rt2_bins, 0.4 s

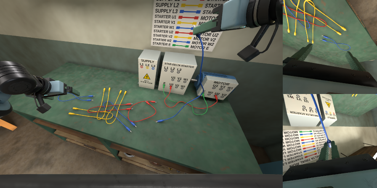R 530 -184 1274, 81 38 -45, -41 91 2, 10. L 498 380 1008, 49 10 -86, -21 98 0, 110. Base. Head 0 46. Camera 179 0 1347, 70 0 -72, 0 -100 0

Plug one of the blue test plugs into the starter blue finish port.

0 154 99 62 113 161 83 255 128 128 128 128 128 128 0 128 128 128 128 128
